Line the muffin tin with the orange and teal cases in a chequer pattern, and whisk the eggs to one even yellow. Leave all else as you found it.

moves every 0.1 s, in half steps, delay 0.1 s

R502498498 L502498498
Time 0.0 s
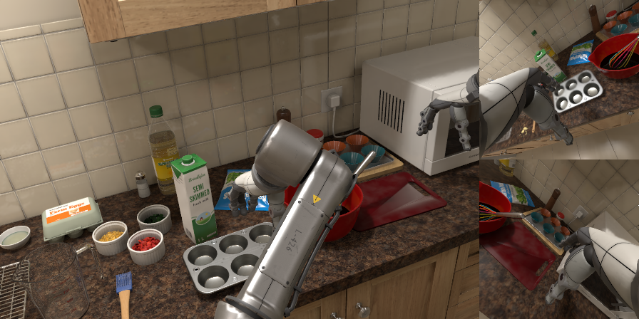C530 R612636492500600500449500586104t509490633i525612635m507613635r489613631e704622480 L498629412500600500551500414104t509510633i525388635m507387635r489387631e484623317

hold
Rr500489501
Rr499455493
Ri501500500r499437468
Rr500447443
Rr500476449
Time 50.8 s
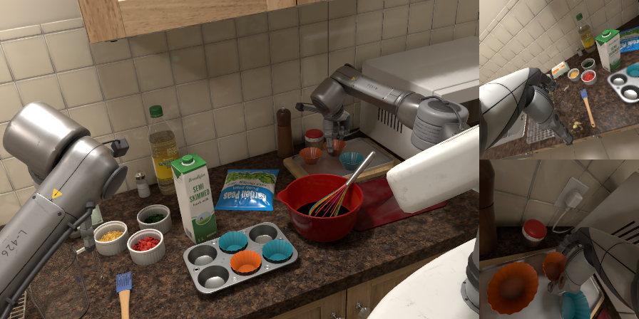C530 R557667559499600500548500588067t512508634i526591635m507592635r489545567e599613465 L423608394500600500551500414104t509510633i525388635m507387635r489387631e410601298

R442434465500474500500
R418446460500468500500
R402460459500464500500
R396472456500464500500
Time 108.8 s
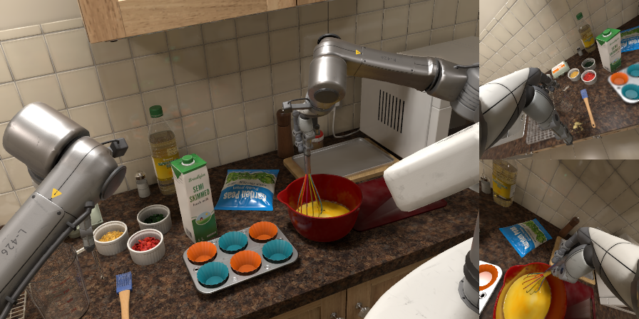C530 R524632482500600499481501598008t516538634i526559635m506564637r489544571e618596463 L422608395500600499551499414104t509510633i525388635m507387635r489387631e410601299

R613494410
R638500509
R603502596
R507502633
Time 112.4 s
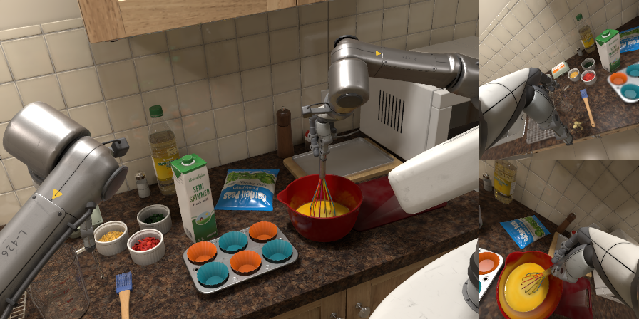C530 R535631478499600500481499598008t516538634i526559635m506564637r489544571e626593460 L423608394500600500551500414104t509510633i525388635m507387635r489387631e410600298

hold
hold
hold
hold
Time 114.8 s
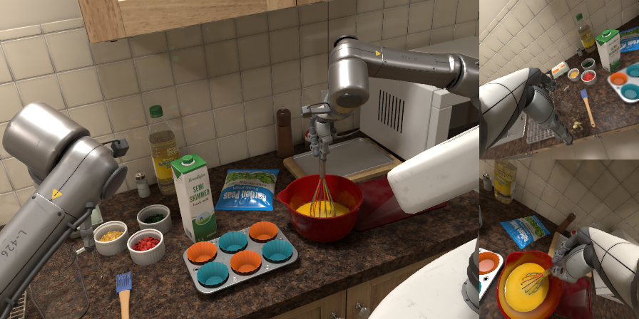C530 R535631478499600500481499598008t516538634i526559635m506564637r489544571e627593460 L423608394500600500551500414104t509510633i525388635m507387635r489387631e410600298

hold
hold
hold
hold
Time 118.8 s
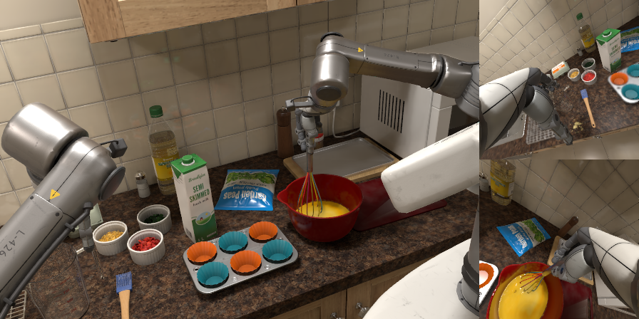C530 R533631489501600499480502598008t516538634i526559635m506564637r489544571e621594462 L423608395500600500551500414104t509510633i525388635m507387635r489387631e410600299

R563494375
R459498376
R380500428
R367502523
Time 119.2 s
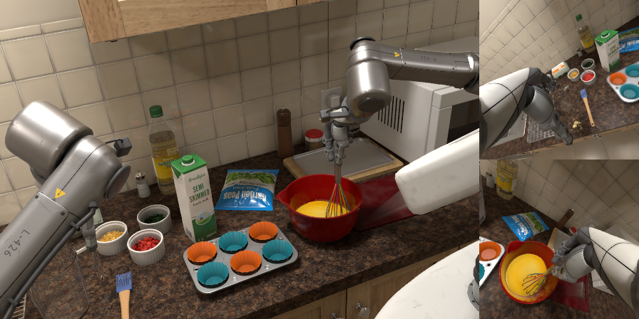C530 R539631469499600500480499598008t516538634i526559635m506564637r489544571e633592458 L424607393500600500551500414104t509510633i525388635m507387635r489387631e410601298

R413500602
R517498625
R609496596
R642494504
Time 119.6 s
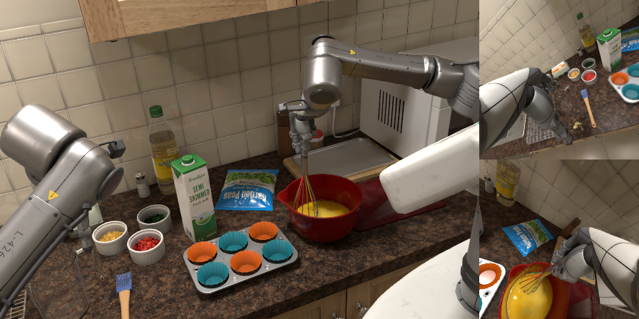C530 R528632487502600499480502598008t516538634i526559635m506564637r489544571e617593462 L422608395500600500551499414104t509510633i525388635m507387635r489387631e409600299

R615494416
R517496371
R424498384
R368500465
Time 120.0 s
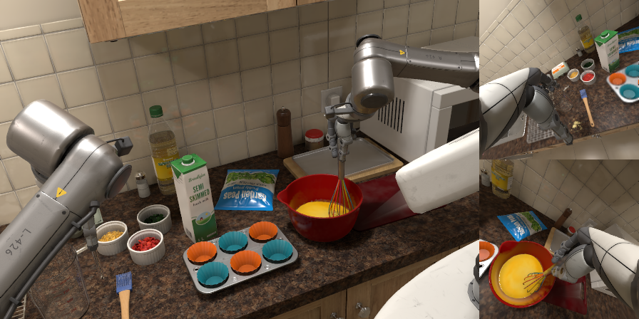C530 R543631471499600500480499598008t516538634i526559635m506564637r489544571e636592457 L425607393500600500551500414104t509510633i525388635m507387635r489387631e410600298

R371500555
R456500618
R553498627
R629496559
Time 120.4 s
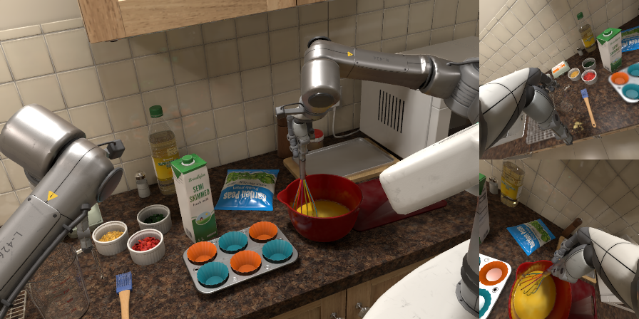C530 R527631487502600499480502598008t516538634i526559635m506564637r489544571e620594462 L422608395501600500551499414104t509510633i525388635m507387635r489387631e409600299

R644494470
R574494390
R481496363
R394500416
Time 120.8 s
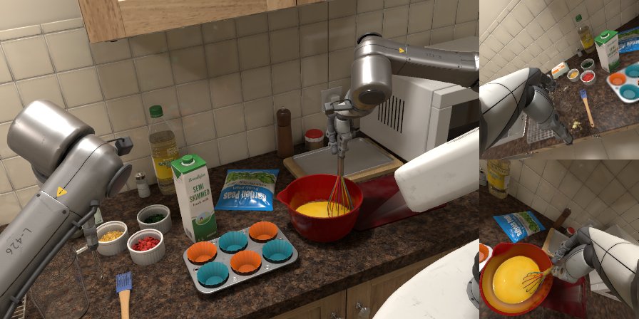C530 R545631475499600500480500598008t516538634i526559635m506564637r489544571e637593457 L425607394500600500551500414104t509510633i525388635m507387635r489387631e410600298

R358502500
R405502587
R489498630
R578496584
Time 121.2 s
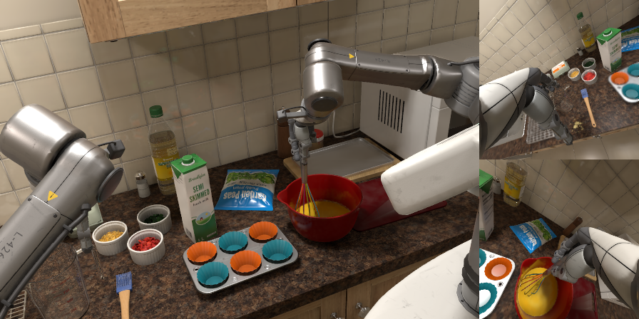C530 R523631480502600499480501598007t516538634i526559635m506564637r489544571e615593462 L422609394501600500551499414104t509510633i525388635m507387635r489387631e409601299

R616494508
R566494455
R495496446
R466500462
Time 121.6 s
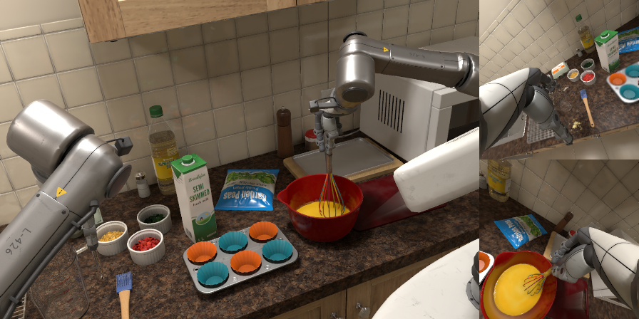C530 R538631481500600500480500598007t516538634i526559635m506564637r489544571e630593459 L425607394500600500551500414104t509510633i525388635m507387635r489387631e410600298

hold
hold
hold
hold
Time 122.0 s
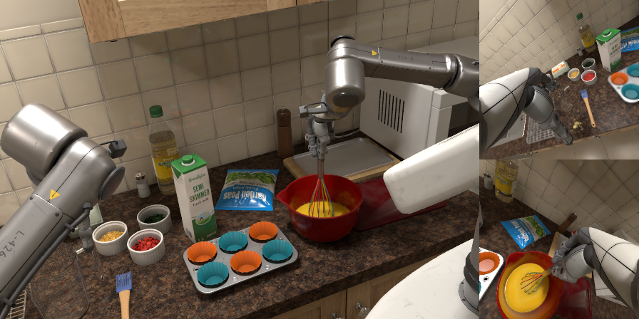C530 R534631478501600500480501598007t516538634i526559635m506564637r489544571e626593460 L423608394500600500551500414104t509510633i525388635m507387635r489387631e409601299

hold
R498500500
hold
hold
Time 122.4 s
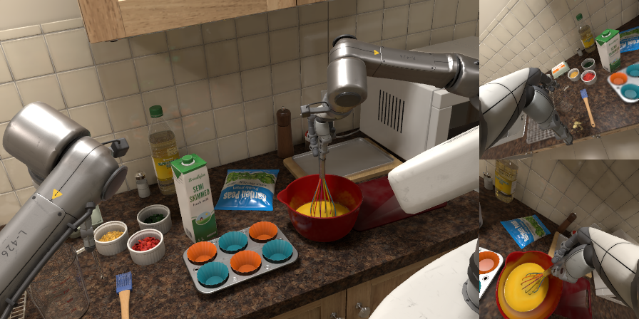C530 R534631478500600500480501598007t516538634i526559635m506564637r489544571e626593460 L423608394500600500551500414104t509510633i525388635m507387635r489387631e410601299

hold
hold
hold
R502498500
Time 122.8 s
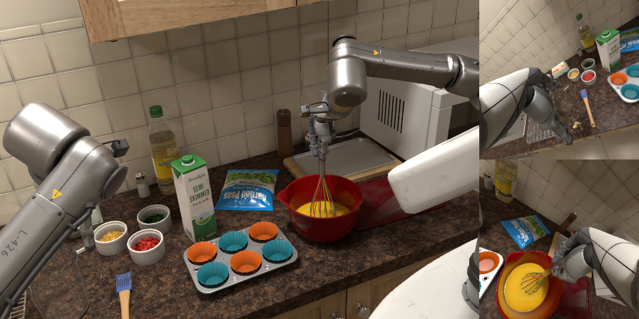C530 R534631478500600500480500598007t516538634i526559635m506564637r489544571e626593460 L423608394500600500551500414104t509510633i525388635m507387635r489387631e410600298

hold
hold
hold
hold
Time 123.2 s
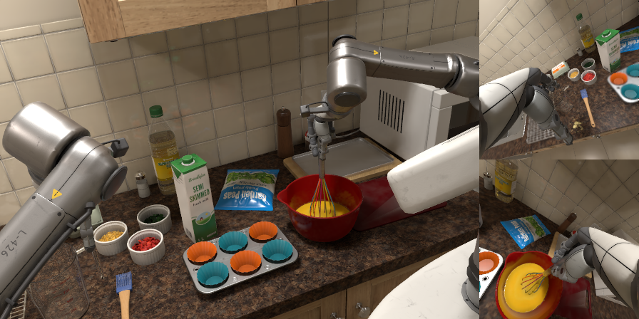C530 R534631479500600500480501598007t516538634i526559635m506564637r489544571e626593460 L423608394500600500551500414104t509510633i525388635m507387635r489387631e410600298

hold
hold
hold
hold
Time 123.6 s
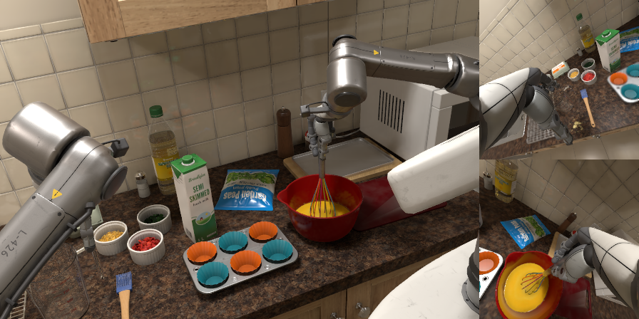C530 R534631479500600500480501598007t516538634i526559635m506564637r489544571e626593460 L423608394500600500551500414104t509510633i525388635m507387635r489387631e410600298

hold
hold
hold
hold
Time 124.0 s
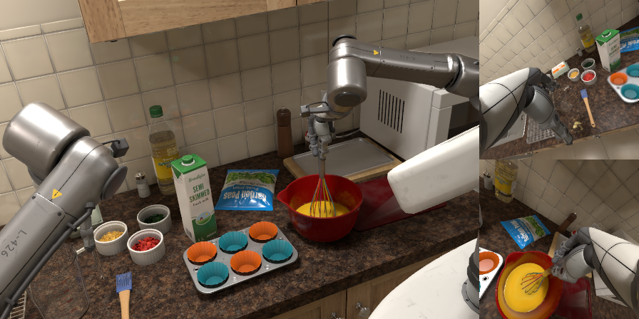C530 R534631479500600500480501598007t516538634i526559635m506564637r489544571e626593460 L423608394500600500551500414104t509510633i525388635m507387635r489387631e410600298

hold
hold
hold
hold
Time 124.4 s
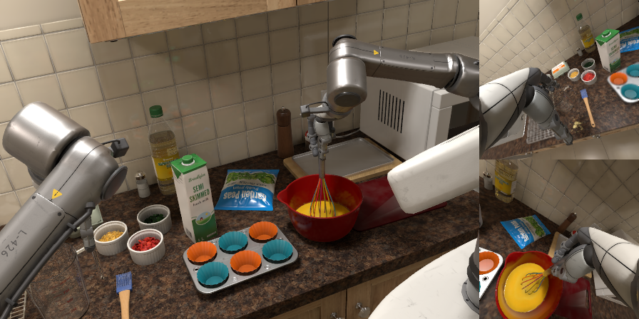C530 R534631479500600500480501598007t516538634i526559635m506564637r489544571e626593460 L423608394500600500551500414104t509510633i525388635m507387635r489387631e410600298

hold
hold
hold
hold
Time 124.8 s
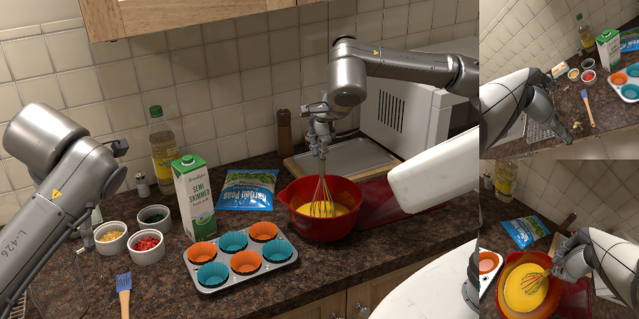C530 R534631479500600500480501598007t516538634i526559635m506564637r489544571e626593460 L423608394500600500551500414104t509510633i525388635m507387635r489387631e410600298

hold
hold
hold
hold
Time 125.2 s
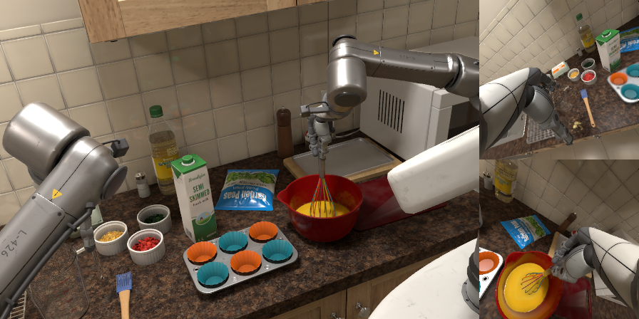C530 R534631479500600500480501598007t516538634i526559635m506564637r489544571e626593460 L423608394500600500551500414104t509510633i525388635m507387635r489387631e410600298

hold
hold
hold
hold
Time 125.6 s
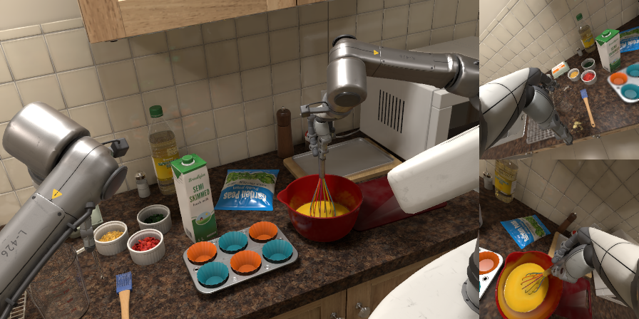C530 R534631479500600500480501598007t516538634i526559635m506564637r489544571e626593460 L423608394500600500551500414104t509510633i525388635m507387635r489387631e410600298

R523498485
R532498468502502502500
R491498443
R439498437
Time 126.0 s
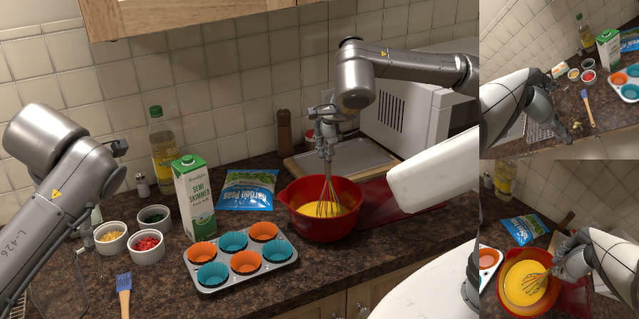C530 R538631475499600500481499598008t516538634i526559635m506564637r489544571e629592459 L423608394500600500551500414104t509510633i525388635m507387635r489387631e410600298

R426498506
R455500590
R526500624
R589500599
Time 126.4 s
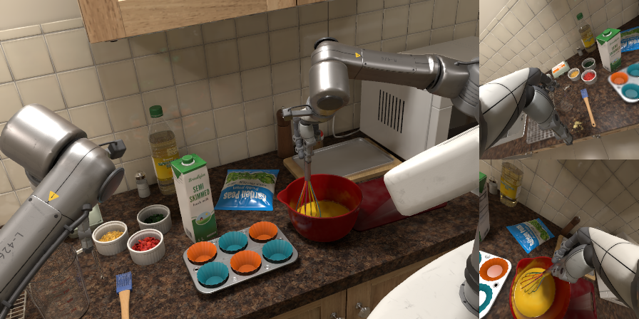C530 R526631480500600500481500598007t516538634i526559635m506564637r489544571e618593462 L422608394500600500551500414104t509510633i525388635m507387635r489387631e410601299

R604496507
R577494414
R505494370
R442498387
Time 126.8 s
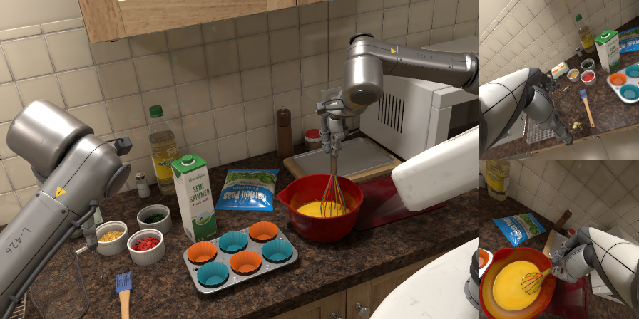C530 R543631478499600501481499598007t516538634i526559635m506564637r489544571e634593458 L424607394500600500551500414104t509510633i525388635m507387635r489387631e410600298

R407500475e401494523
R412500567
R469500623
R536500618
